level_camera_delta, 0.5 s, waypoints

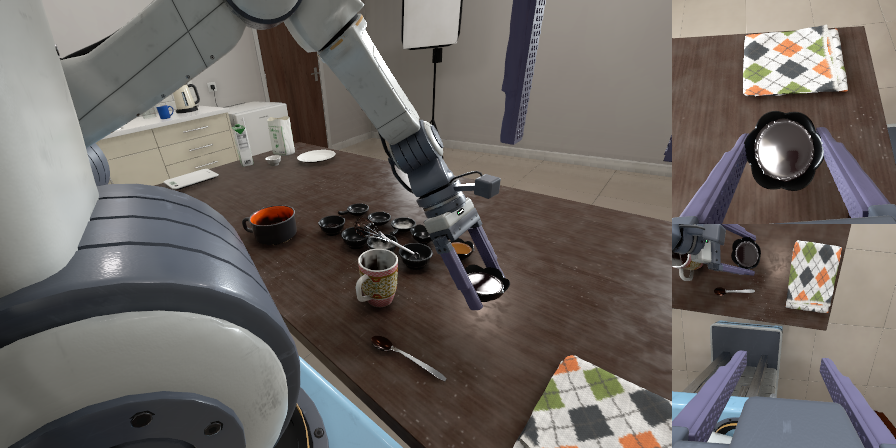R 160 64 217, 0 100 0, 70 0 -72, 80. L 199 350 398, 38 84 -39, -72 0 -69, 70. Camera 492, -5 47 88, 99 10 0

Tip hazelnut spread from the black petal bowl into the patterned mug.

R500500500500500500500 L408496593500503501490
